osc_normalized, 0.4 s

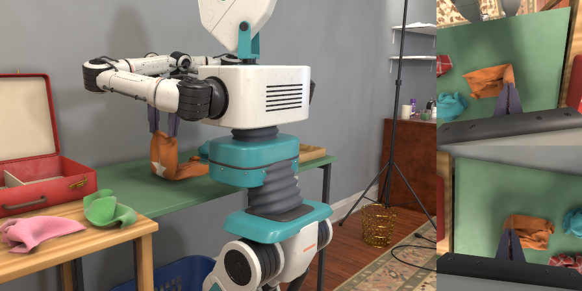R 514 44 180, 0 0 -100, -2 -100 0, 4. L 389 50 182, 21 -1 -98, 2 100 0, 3. Base. Camera -709 878 421, 70 -68 -20, -69 -72 0

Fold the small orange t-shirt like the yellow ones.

[0.003, -0.171, -0.024, 0.036, 0.019, 0.000, 0.98, -0.001, -0.173, -0.023, 0.000, 0.000, 0.000, 0.91, 0.000, 0.000, 0.000]
